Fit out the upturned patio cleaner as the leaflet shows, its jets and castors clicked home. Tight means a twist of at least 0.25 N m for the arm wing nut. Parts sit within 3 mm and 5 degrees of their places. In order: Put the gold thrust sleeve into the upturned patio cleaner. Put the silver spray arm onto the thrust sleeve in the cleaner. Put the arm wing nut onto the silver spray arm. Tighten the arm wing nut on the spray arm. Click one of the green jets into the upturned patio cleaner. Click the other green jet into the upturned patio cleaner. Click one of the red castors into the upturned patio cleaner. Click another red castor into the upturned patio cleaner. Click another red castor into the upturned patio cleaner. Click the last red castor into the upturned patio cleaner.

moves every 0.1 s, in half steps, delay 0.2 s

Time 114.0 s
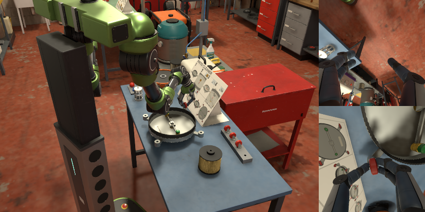C533 R538747631492600497404491472012t500488643i512516646m488518645e496691546 L379707689504599515407498538074t500546646i512455647m488455646e401701604

R496500498
R496498498
R496496498
R499494499
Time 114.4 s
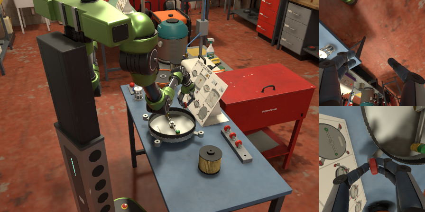C533 R537747631492600497404492472012t500487644i512515646m488518645e496691546 L379707689504599515407498538074t500546646i512455647m488455646e401701604

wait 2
R499496499t500517492i500486494m500486495
Rt500506498i500495499m500495499
Rt500499500i500501500m500501500
R499492499t500498500i500502500m500502500
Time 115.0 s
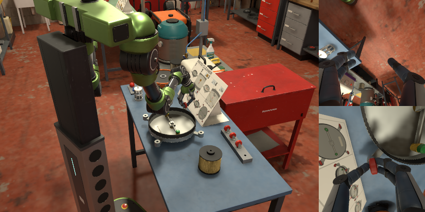C533 R537747631492600497404492472013t500487644i512515646m488517646e496691545 L379707689504599515407498538074t500546646i512455647m488455646e401701604

R499474499t500497500i500503500m500503500
R502454496500502500500t500497500i500504500m500504500
R517440477500512500500t500489500i500510500m500508500
R536438451500526500500i500509500m500506501
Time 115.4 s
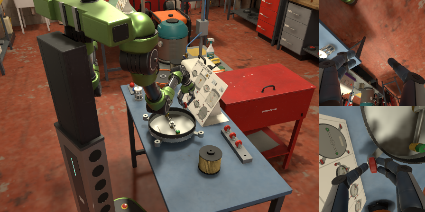C533 R537745631492600498404492472019t500483645i512518646m488520646e496691545 L379707689504599515407498538074t500546646i512455647m488455646e401701604

R564450418500544500500t500492501i500506500
R585466394500558500500
R600482378500568500500
R606494369499574499500t500499500
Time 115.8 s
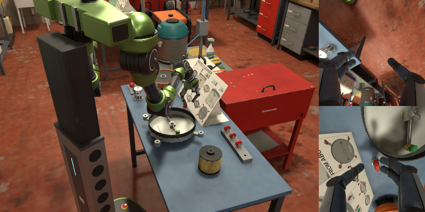C533 R543736623492600499401492487036t500473645i512527647m488526647e497692543 L378707689504599515407498538074t500546646i512455647m488455646e401701604

R607502368499576499500
R609508367499576499500
R609512367499576499500
R609514367499574499500
